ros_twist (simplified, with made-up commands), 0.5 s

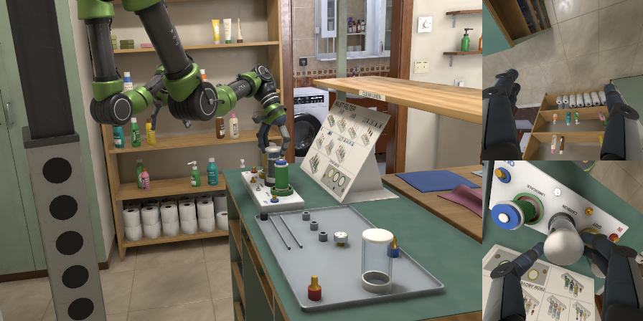R 539 -12 1010, 0 4 -100, -27 96 4, 51, tips 0 -34 145, 12 34 147, -12 34 146. L 344 462 1051, 17 10 -98, -78 62 -7, 126, tips 0 75 145, 12 -74 147, -12 -74 147. Base. Camera -161 -1171 1345, 43 86 -26, 89 -46 -5

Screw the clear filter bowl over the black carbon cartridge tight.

right_twist: {linear: {x: 0.003, y: 0.002, z: 0.000}, angular: {x: 0.00, y: 0.01, z: 1.25}}
right_gripper: {position: 0.057}
right_thumb: {thumb_x: 0.000, thumb_y: -0.019, thumb_z: 0.003}
right_index: {index_x: 0.000, index_y: 0.018, index_z: 0.002}
right_middle: {middle_x: 0.000, middle_y: 0.018, middle_z: 0.002}
left_twist: {linear: {x: 0.001, y: 0.000, z: 0.000}, angular: {x: 0.00, y: 0.00, z: 0.00}}
left_gripper: {position: 0.126}
left_thumb: {thumb_x: 0.000, thumb_y: 0.000, thumb_z: 0.000}
left_index: {index_x: 0.000, index_y: 0.000, index_z: 0.000}
left_middle: {middle_x: 0.000, middle_y: 0.000, middle_z: 0.000}
cmd_vel: {linear: {x: 0.000, y: 0.000}, angular: {z: 0.000}}
